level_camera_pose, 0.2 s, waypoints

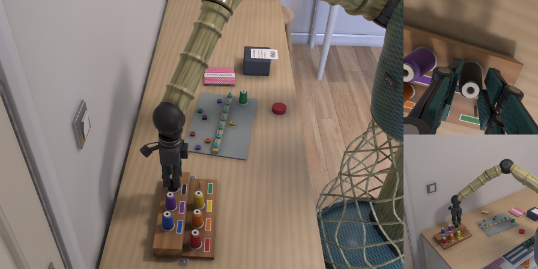R -85 982 910, 0 100 0, 6 0 100, 31. Base. Camera 1080, 0 67 75, 100 0 0
R479746478500600500506500600031 B500500500

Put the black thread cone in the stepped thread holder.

R479746478500600500506500600040
